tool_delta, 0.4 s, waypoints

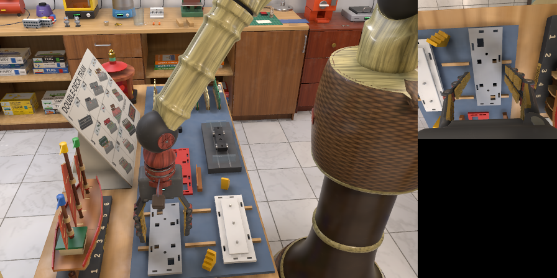R -97 671 611, 0 100 0, -100 0 -10, 90. Base. Camera 711, 1 56 83, 100 -1 0

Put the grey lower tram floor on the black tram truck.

R500500505500500500471 B500500500
